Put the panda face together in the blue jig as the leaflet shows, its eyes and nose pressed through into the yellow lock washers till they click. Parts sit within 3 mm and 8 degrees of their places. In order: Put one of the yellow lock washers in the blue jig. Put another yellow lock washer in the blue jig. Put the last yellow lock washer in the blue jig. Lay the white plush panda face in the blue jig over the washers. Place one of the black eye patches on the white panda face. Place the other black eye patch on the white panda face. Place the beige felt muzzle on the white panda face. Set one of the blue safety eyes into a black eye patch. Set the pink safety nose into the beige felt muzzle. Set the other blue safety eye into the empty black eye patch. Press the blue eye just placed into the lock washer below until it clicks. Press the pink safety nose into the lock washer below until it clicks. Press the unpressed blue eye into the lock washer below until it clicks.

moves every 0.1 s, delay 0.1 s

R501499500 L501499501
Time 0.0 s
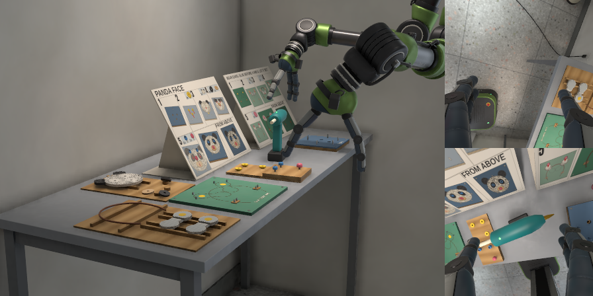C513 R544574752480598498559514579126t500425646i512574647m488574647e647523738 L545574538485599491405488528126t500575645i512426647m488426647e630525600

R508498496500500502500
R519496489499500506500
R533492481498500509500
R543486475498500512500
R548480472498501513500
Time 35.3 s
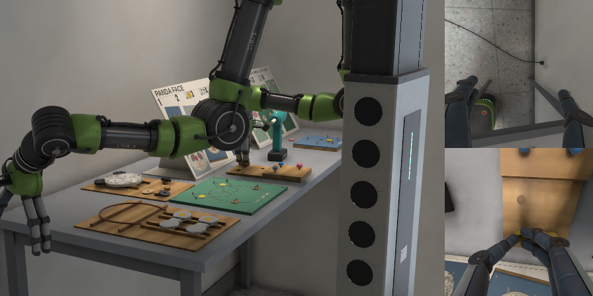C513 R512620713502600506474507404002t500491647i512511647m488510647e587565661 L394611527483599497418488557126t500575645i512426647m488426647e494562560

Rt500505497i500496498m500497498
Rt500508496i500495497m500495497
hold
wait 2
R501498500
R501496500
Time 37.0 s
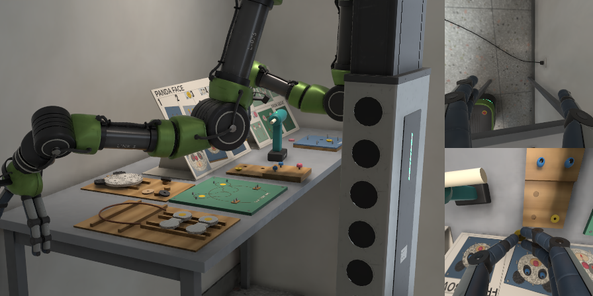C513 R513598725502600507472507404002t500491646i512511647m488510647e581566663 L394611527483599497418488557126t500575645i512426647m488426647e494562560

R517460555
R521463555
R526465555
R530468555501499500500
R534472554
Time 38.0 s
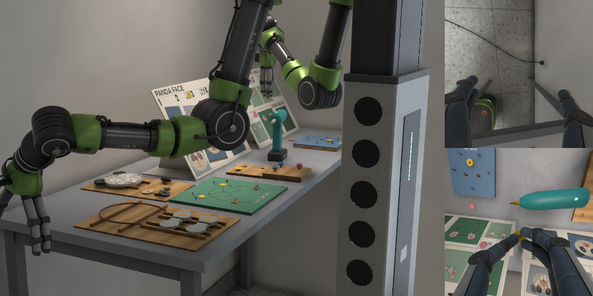C513 R536572772502600506473507404002t500491646i512511647m488510647e566562686 L394611528483599497418488557126t500575645i512426647m488426647e494562560

R549518544500502501500
R549528539
R549537531501502500500
R549542524
R549545517501500500500
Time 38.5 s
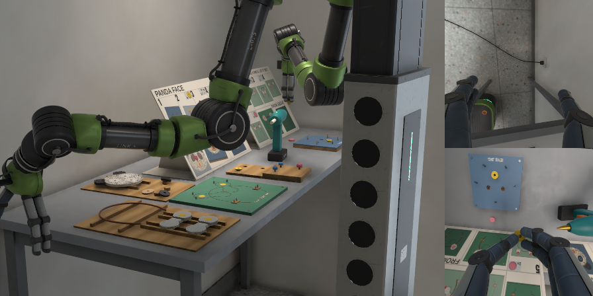C513 R557582790501600506471506405002t500491646i512511647m488510647e571561693 L394611528483599497418488557126t500575645i512426647m488426647e494562560

R548547511
R545548506501498500500
R540547504501498499500
R533544502501498499500
R525540500501498499500
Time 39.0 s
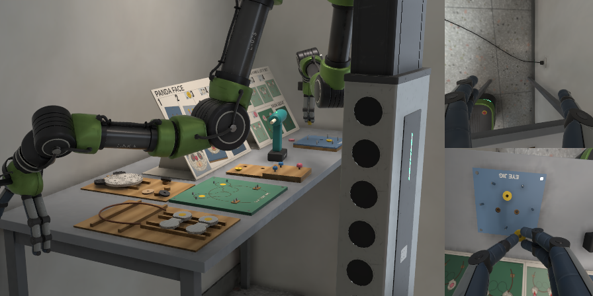C513 R577602795502600506472506404002t500491646i512511647m488510647e577562690 L394611528483599497418488557126t500575645i512426647m488426647e494562560

R517534499
R511527499
R505517499
R502508499500500500500
R501502499
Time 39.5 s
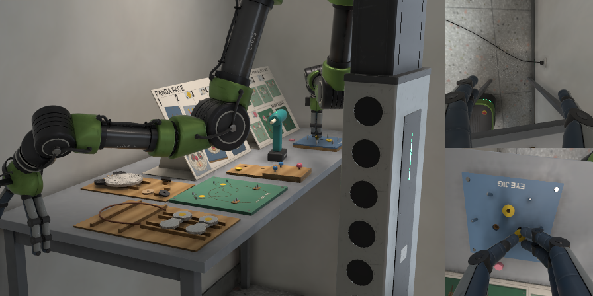C513 R582615795502600506474507404002t500491646i512511647m488510647e579563688 L394611528483599497418488557126t500575645i512426647m488426647e494562560

hold
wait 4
R502501499
R502502499
R502503500
R501504500
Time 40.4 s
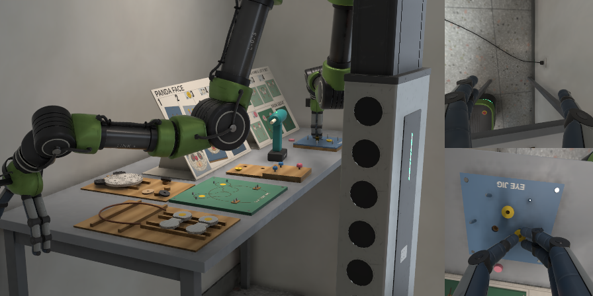C513 R583616795502600506474507404002t500491646i512511647m488510647e579563688 L394611528483599497418488557126t500575645i512426647m488426647e494562560

R500504500
R499503500
R500502500
R500502500
R501502500
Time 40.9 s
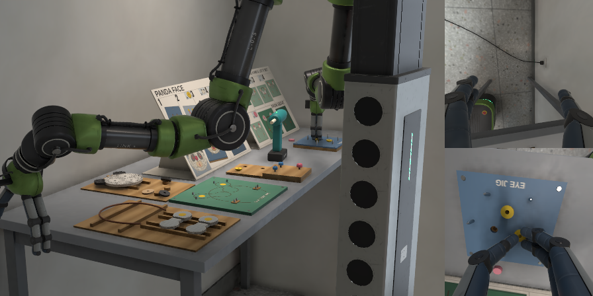C513 R583617795502600506474507404002t500491646i512511647m488510647e579563689 L394611528483599497418488557126t500575645i512426647m488426647e494562560

hold
R501501500
hold
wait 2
R501499499
Rt500503498i500498499m500498499
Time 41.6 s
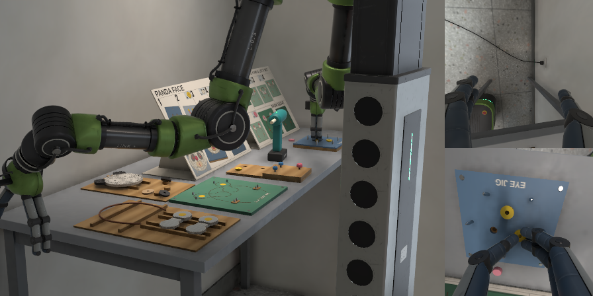C513 R583618795502600506474507404002t500491646i512511647m488510647e579562689 L394611528483599497418488557126t500575645i512426647m488426647e494562560

Rt500495499i500504499m500505499
Rt500489500i500508500m500509500
Rt500488500i500509500m500510500
Ri500506500m500507500
Rm500503500
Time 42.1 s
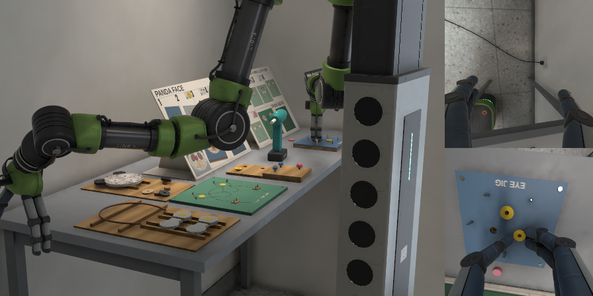C513 R583618795502600506474507404020t500481645i512518646m488518646e579563689 L394611528483599497418488557126t500575645i512426647m488426647e494562560

Rt500499500i500501500
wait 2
R500491500t500498500i500503500m500502500
R499481500
R494466499t500498500i500502500
R488456497
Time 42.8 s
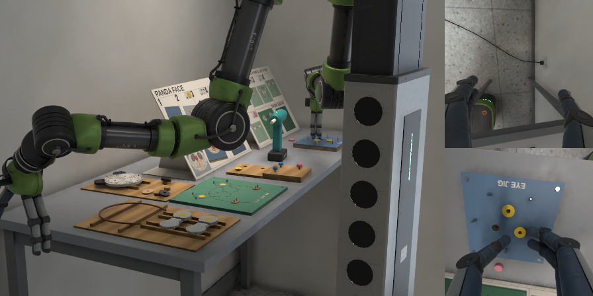C513 R582614795502600506474507404027t500478645i512522646m488521646e579563689 L394611528483599497418488557126t500575645i512426647m488426647e494562560

R480447495
R473443493500500501500
R467443490
R463445487499500501500
R459449482499501501500
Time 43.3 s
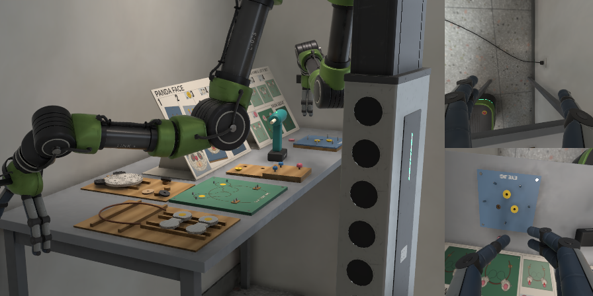C513 R573594793502600507474507404028t500477645i512522646m488522646e577562690 L394611528483599497418488557126t500575645i512426647m488426647e494562560

R457454477
R454461471499502501500
R452468466499503501500
R450477462500503501500
R450485458500503500500
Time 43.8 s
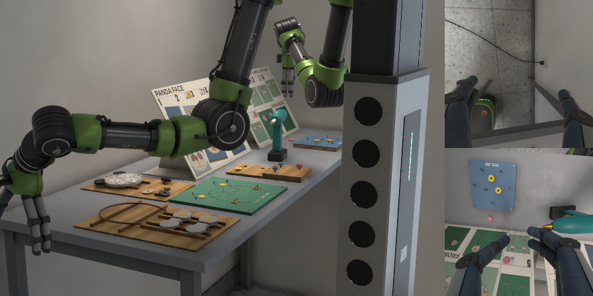C513 R552573781501600507471507404028t500477645i512522646m488522646e571562690 L394611528483599496418488557126t500575645i512426647m488426647e494562560

R451495455
R452503453499502500500
R455512453
R458519453
R461525452
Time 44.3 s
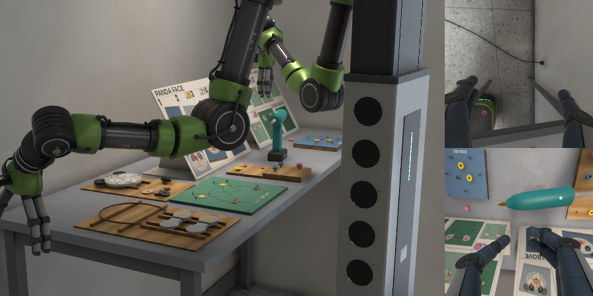C513 R531573761501600507468507405028t500477645i512522646m488522646e567563682 L394611527483599497418488557126t500575645i512426647m488426647e494562560

R465529451499499501500
R469532449499498501500
R473533448
R477532446500498500500
R481531444500498500500
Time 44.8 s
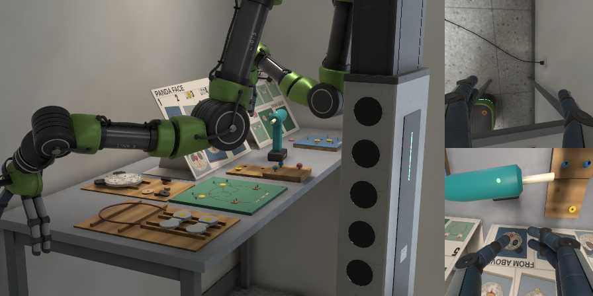C513 R516586739501600507470507405028t500477645i512522646m488522646e572565670 L394611527483599497418488557126t500575645i512426647m488426647e494562560

R485529442499497500500
R488529441
R490529442499498500500
R492529446
R494529454500499500500
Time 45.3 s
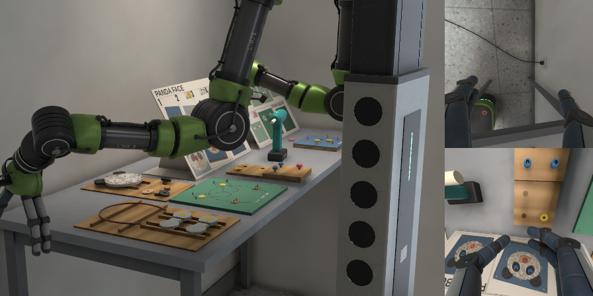C513 R510599714502600507473507404028t500477645i512522646m488522646e581566663 L394611527483599497418488557126t500575645i512426647m488426647e494562560

R496529463
R498528475499499500500
R500525486
R500516494
R501508498
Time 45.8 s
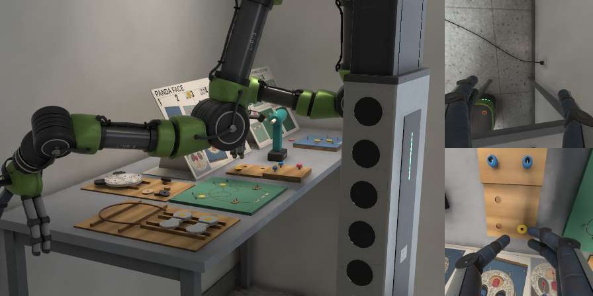C513 R508611701502600507474508404028t500477645i512522646m488522646e586566662 L394611527483599497418488557126t500575645i512426647m488426647e494562560

hold
hold
hold
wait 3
R500506500
R499513500
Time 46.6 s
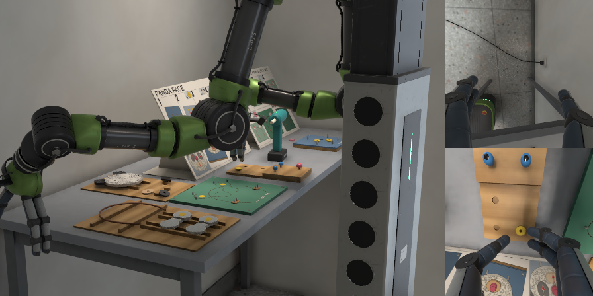C513 R508612701502600507474507404028t500477645i512522646m488522646e587565662 L394611527483599497418488557126t500575645i512426647m488426647e494562560

R498517500
R499516500
R499513500
R501509500
R501505500
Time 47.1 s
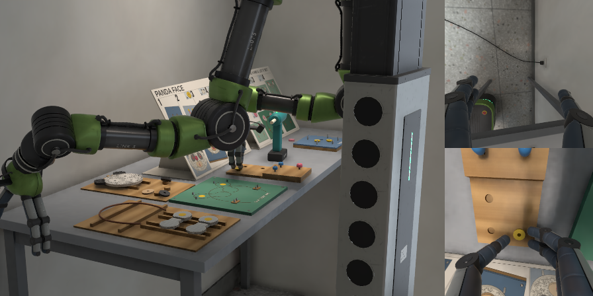C513 R507619700502600507474507404028t500477645i512522646m488522646e586566663 L394611527483599497418488557126t500575645i512426647m488426647e494562560

hold
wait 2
Rt500505500i500496500m500495500
R501500501
Rt500505500i500496500
Rt500505500i500496500m500495500
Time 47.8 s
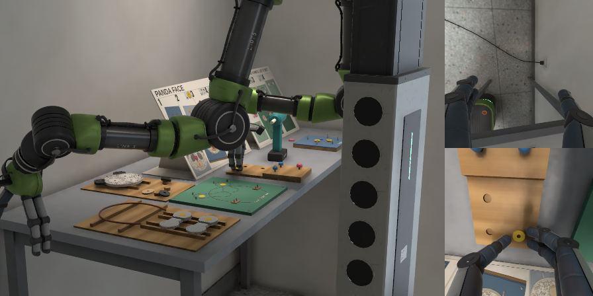C513 R507620700502600507474507404024t500479645i512520646m488520646e586566663 L394611527483599497418488557126t500575645i512426647m488426647e494562560

Rt500505500i500496500m500495500
Rt500505500i500496500
Rt500505500i500496500m500495500
Rt500505500i500496500m500495500
Rt500505500i500496500m500495500
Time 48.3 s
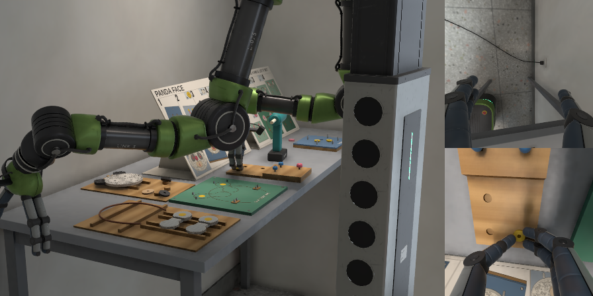C513 R507620701502600507474507404009t500487645i512514646m488512646e586566663 L394611527483599497418488557126t500575645i512426647m488426647e494562560

Rt500505500i500496500m500495500
Rt500505500i500496500m500495500
Rt500501500i500499500m500499500
Rt500504497i500497498m500497498
Rt500507496i500495498m500495497
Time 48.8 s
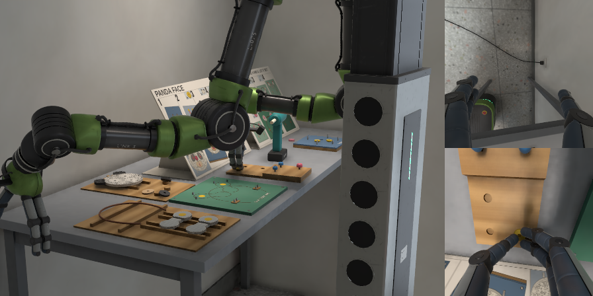C513 R507620701502600507474507404002t500491646i512511647m488508647e586566663 L394611527483599497418488557126t500575645i512426647m488426647e494562560

hold
hold
R501497500i500495498
R501495500
R501492500
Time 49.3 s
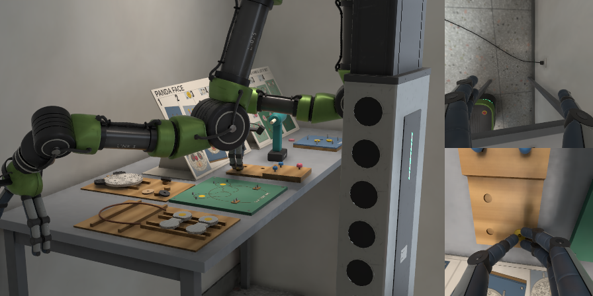C513 R507620701502600507474507404002t500491646i512511647m488509647e586566663 L394611527483599497418488557126t500575645i512426647m488426647e494562560

R501490500
R502485502
R502480505500501500500
R503473515
R504468526500502500500
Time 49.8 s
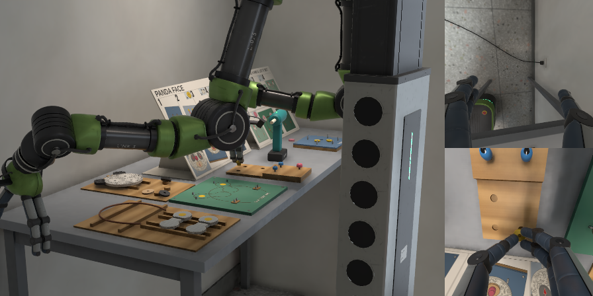C513 R507614701502600507474507404002t500491646i512511647m488509647e586566663 L394611527483599497418488557126t500575645i512426647m488426647e494562560

R507466539501503499500
R509467549501504499500
R512469555501504499500
R514470558501503499500
R516470558501502499500
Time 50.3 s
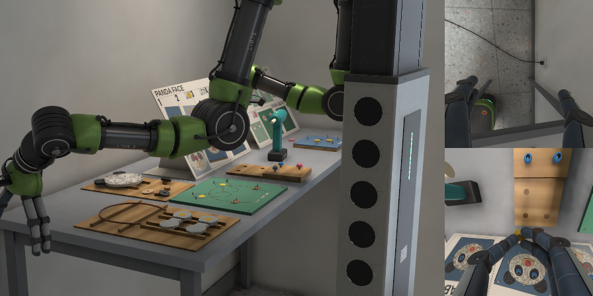C513 R509601718503600507470507405002t500491646i512511647m488509647e580566664 L394611527483599497418488557126t500575645i512426647m488426647e494562560

R518470558501502499500
R520470557501502500500
R522469556
R524469555501501500500
R526469554
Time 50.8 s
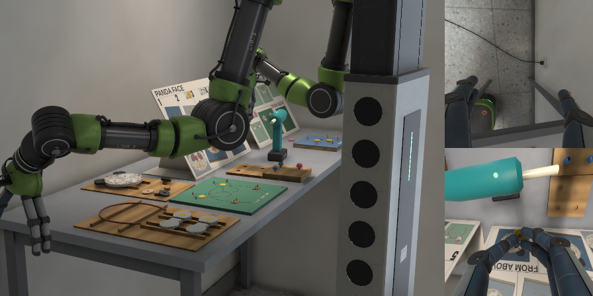C513 R517586745503600507467508406002t500491646i512511647m488509647e571565671 L394611527483599497418488557126t500575645i512426647m488426647e494562560

R529471553500501500500
R532473552
R536477552500501501500
R539482551
R543490550501502501500
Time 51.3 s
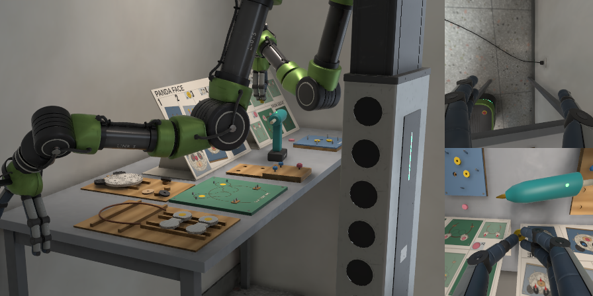C513 R530575768503600506466507406002t500491646i512511647m488509647e565562684 L394611528483599497418488557126t500575645i512426647m488426647e494562560

R546499547
R548510544501503501500
R549520539500503501500
R549528534501504500500
R549533530501504500500
